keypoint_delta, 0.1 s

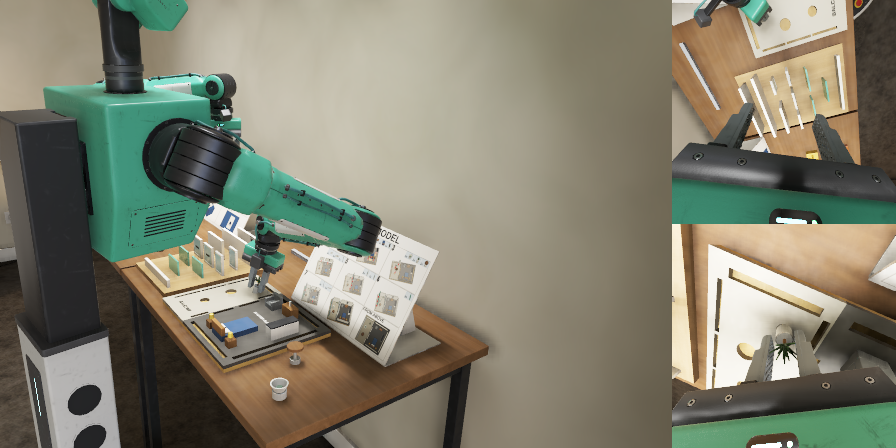R -207 712 1465, -24 97 8, 88 25 -40, 25. L -317 374 1584, 0 100 -1, -99 0 -16, 72. Base. Camera 757, 1 33 94, 100 -3 0

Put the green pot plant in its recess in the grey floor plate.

R496501501531510487488496506 L500500500 B500500500
